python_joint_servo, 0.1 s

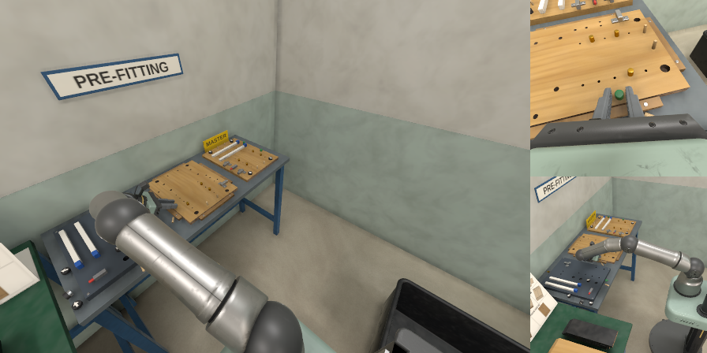R joints -11 66 -16 60 -39 74 -60, 687 -130 18, -13 -79 -60, -99 17 0, 22. Torso joints 471. Base. Camera -13 84 673, 49 -60 -63, -78 -63 0
arm.servo_j([-0.200, 1.154, -0.275, 1.042, -0.677, 1.288, -1.039])
arm.gripper.move(0.022)
torso.move(0.471)
base.move(0.000, 0.000, 0.000)

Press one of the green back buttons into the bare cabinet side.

arm.servo_j([-0.167, 1.105, -0.244, 1.068, -0.648, 1.262, -1.077])
arm.gripper.move(0.000)
